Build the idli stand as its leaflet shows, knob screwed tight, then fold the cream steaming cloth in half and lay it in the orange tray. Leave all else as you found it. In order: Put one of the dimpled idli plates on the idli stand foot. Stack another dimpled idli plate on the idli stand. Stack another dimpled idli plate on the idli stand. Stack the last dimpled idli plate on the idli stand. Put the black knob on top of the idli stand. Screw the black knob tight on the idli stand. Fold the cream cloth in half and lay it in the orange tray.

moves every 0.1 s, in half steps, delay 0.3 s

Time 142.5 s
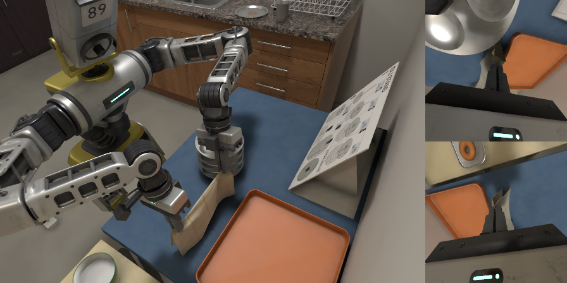C544 R470651333517598487418522553002e395595309 L497651375506595470584479451002e512600461

hold
hold
hold
hold
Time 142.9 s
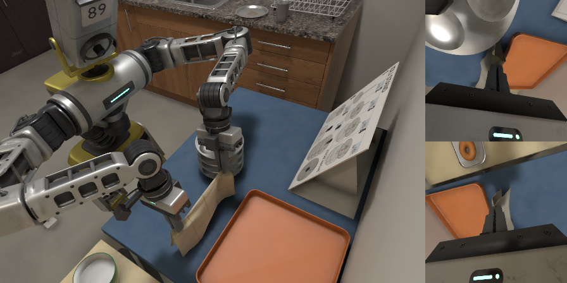C544 R470651333517598487418522553002e395595309 L497651375506595470584479451002e512600461

hold
hold
hold
hold
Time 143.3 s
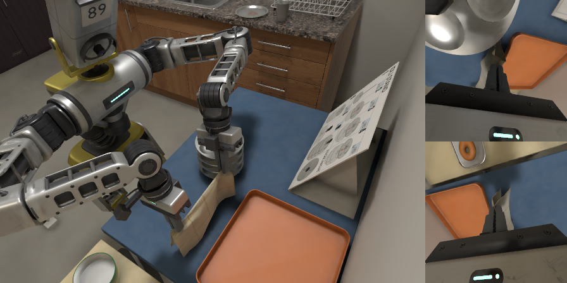C544 R470651333517598487418522553002e396595309 L497651375506595470584479451002e512600461

hold
hold
R528514482496498495500e511498502 L527514484496498495500
R556530464493498489500 L555528466490496489500
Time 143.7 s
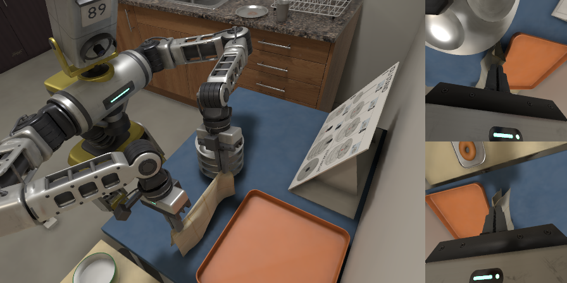C544 R470651333517598487418522553002e396595309 L497651375506595470584479451002e512600461

R571540455491500487500 L571540455490496486500
R575544453490500486500 L575542453490496486500
R576544451490500486500 L578542452491496487500
R576544451491500485500 L578542452491496487500
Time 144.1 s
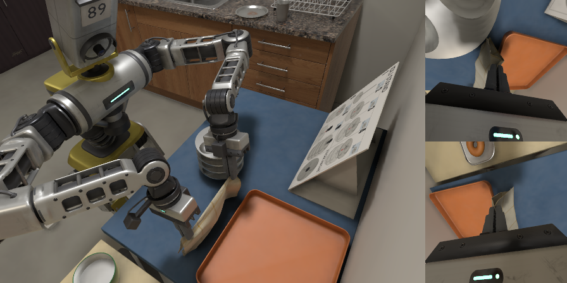C544 R479656327523596483419529552002e400597309 L507656369513593466584471454002e512603459

R577544449491500485500 L576544451491496485500
R575546448491498485500e542524512 L576544451491496485500
R574546450491498485500 L577544449490496486500
R573544452490500486500 L576542451490496486500
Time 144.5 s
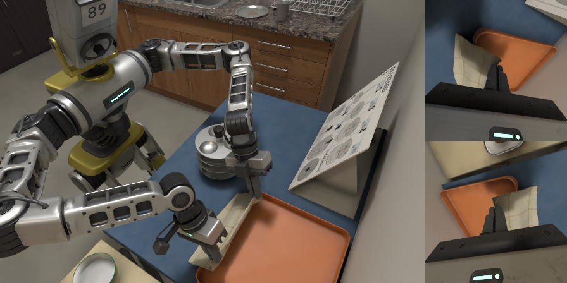C544 R498666316534591476423542549002e409603311 L525666357524589460581459459002e511610452

R566538456491500487500 L564538458491498487500
R553530465495500490500 L552530467493498489500
R530516479497500493500 L532516480
R513506491497500498520 L513504491498500499520
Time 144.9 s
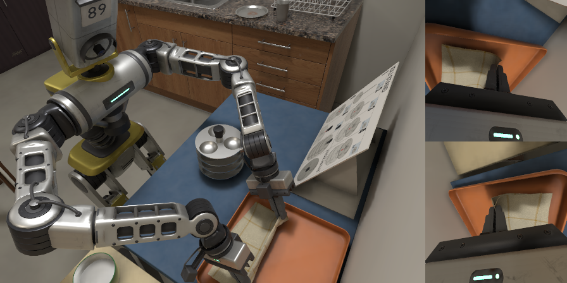C544 R511675307541586471427550546002e419609315 L539674349531584456579451463002e507617443

R504500498498500499500 L505498496498500499500
hold
hold
hold
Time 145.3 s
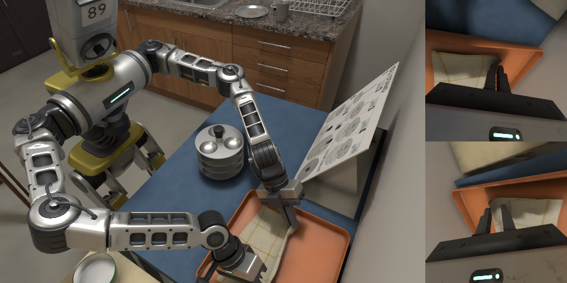C544 R515677304544585470428553545022e422611316 L543677346534582455577448464022e505620440

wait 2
R516500489 L516498489
R529496480500500500504 L528494482502500501504
R522474488501500503500 L520474487502500504500
R507446497504500505507 L505446496502502504506
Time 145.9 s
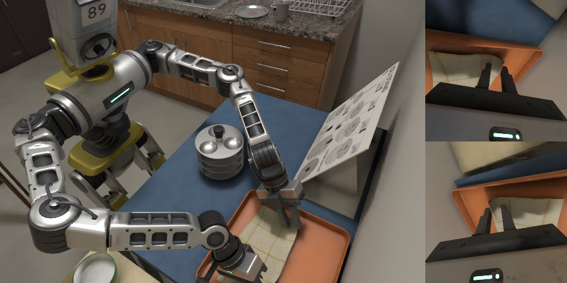C544 R516677303544585470428553545022e423612317 L544676345534582455577448464022e505620438

R494424506504500505500 L492424505504502505500
R485420509505500508506 L486420508505502508505
R482418510505500508500 L484420511505502508500
R485420509505500508503 L485422512503502507503
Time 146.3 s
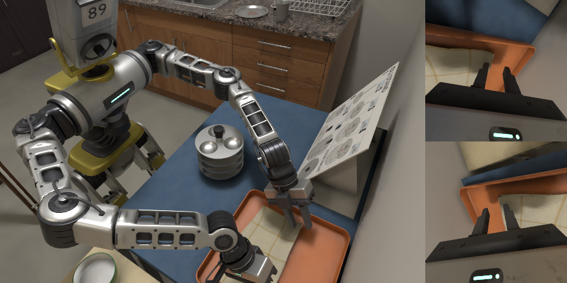C544 R519669302542586471427551546031e425608319 L547668344532584456578450463032e503615435

R487434509503500507500 L486432510504502505500
R490448508502500504500 L489448507504500505500
R494472506502500504500 L493472503502500504500
hold
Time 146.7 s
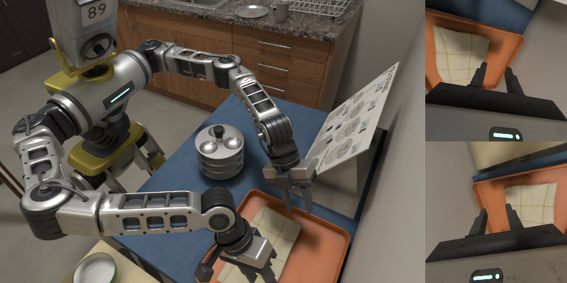C544 R515650304537589474424545548040e423600319 L543650346526587458580456460040e504607437

hold
R501500498
hold
hold
